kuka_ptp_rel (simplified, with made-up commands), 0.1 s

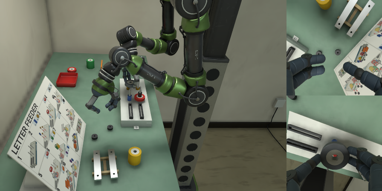R joints -37 -20 136 40 -103 116, 235 -17 152, 0 0 -100, 43 -90 0, 49, tips 0 -33 145, 12 34 147, -12 33 146. L joints 0 -20 141 -21 -86 -152, 361 258 177, 0 0 -100, 84 54 0, 32, tips 0 25 130, 12 -24 131, -12 -24 131. Torso joints 681. Base. Camera 324 1027 773, -13 -82 -55, -99 9 9

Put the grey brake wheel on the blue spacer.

R: PTP_REL {A1 -0.63, A2 -0.51, A3 -0.16, A4 -0.82, A5 1.10, A6 -0.47}
R: GRIP(34.6)
L: GRIP(32.0)
